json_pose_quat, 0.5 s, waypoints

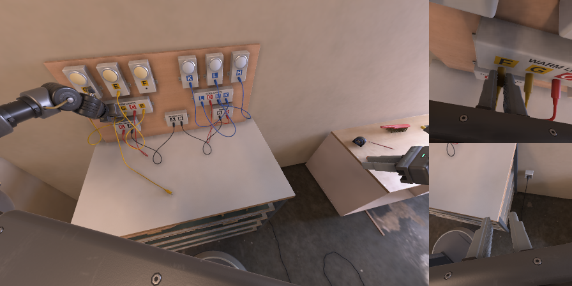R 488 -388 333, 44 48 -76, 74 -67 1, 25. L 613 616 235, 60 28 -75, 43 -90 0, 12. Base. Head 12 50. Camera 126 16 746, 63 14 -77, 21 -98 0
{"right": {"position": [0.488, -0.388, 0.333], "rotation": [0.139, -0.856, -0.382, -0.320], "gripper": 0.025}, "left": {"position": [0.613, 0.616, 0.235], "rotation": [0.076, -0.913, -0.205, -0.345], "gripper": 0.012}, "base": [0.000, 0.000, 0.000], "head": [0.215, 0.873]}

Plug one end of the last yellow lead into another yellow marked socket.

{"left": {"position": [0.612, 0.616, 0.234], "rotation": [0.077, -0.913, -0.205, -0.345], "gripper": 0.025}}
